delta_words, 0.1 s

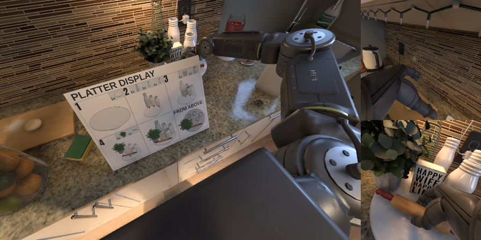R 10 427 606, -37 92 -12, -32 0 95, 24, tips 13 18 105, 20 56 105, 5 55 105, -9 36 47, -18 35 42. L -511 212 282, 7 62 78, 99 2 -10, 76, tips 12 5 105, 20 -83 106, 5 -84 105, -9 -34 55, -18 -33 49. Base. Head -27 55. Camera 529, 0 82 57, 100 0 0

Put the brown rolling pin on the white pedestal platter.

R right 0 open 1t500500500i500501500m500501500r500500500l500500500 L right 0 close 1m500500500l500500500
